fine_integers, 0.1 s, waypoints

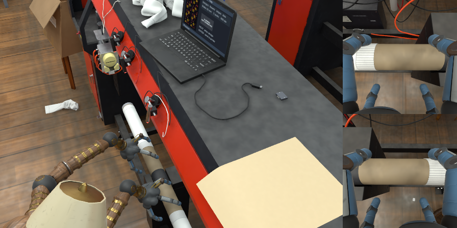R 710 18 631, 46 -45 -76, -88 -12 -46, 169, tips 0 -94 179, 95 0 179, 0 94 179, -94 0 179. L 941 251 630, 46 -45 -77, -11 -88 45, 169, tips 0 94 179, 94 0 179, 0 -94 179, -94 0 179. Camera -248 -424 2295, 66 28 -70, 40 -92 1
70983,1849,63128,-20905,20773,-10782,16906,0,-9443,17890,9458,2,17942,0,9423,17926,-9414,2,17924,94090,25130,63005,25706,62,6629,16933,0,9446,17862,9448,1,17860,0,-9447,17860,-9446,1,17860

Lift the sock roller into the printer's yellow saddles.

72052,508,61002,-20925,20778,-10789,14669,0,-8127,17891,8429,2,17942,0,8345,17925,-8336,2,17923,95275,23832,60945,25725,-26,6616,14392,0,8020,17864,8155,1,17858,0,-8155,17858,-8152,1,17859
